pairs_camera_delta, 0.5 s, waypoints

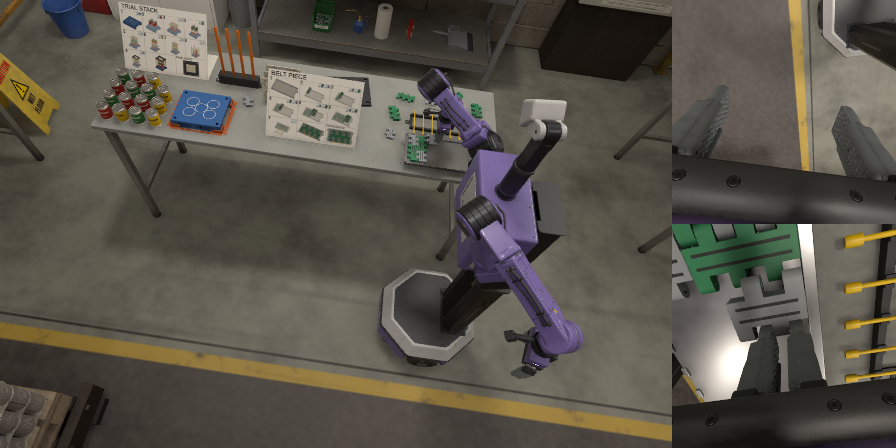R 467 -393 1941, -6 50 86, 13 -85 51, 13. L 517 371 1182, -7 50 86, 41 -77 48, 94. Base. Camera 1525, 7 -50 -86

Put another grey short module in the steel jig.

R: position x=+10 y=+7 z=+7 grip=-13 | L: position x=+0 y=+0 z=+0 | base forward=+0 left=+0 turn_left=+0.0
